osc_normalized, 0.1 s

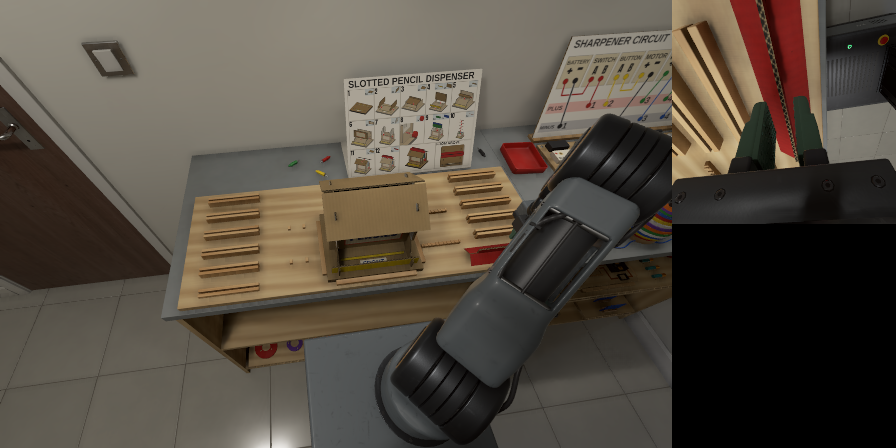R 361 -372 84, -1 0 -100, -100 1 1, 20. Base. Head -8 55. Camera 12 156 753, 57 -8 -82, -14 -99 0

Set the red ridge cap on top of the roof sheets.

[0.000, -0.001, -0.019, 0.000, 0.000, 0.000, 0.58, 0.000, 0.000, 0.000, 0.000, 0.000]
